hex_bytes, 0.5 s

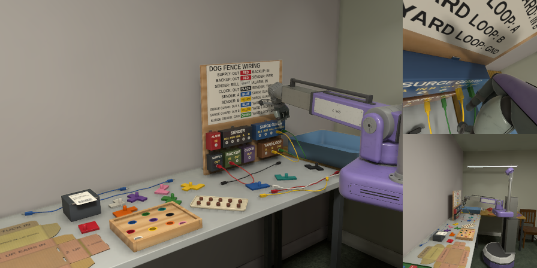R 410 415 1933, 15 99 -6, 26 2 97, 7, tips 15 29 122, 15 66 123, 6 36 87, -8 31 78, -18 32 70. Base. Camera 626, -1 22 97, 100 3 0

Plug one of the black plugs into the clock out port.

87E7859B96E154046EEC8800800800800800800800800800800800800800800800800800800
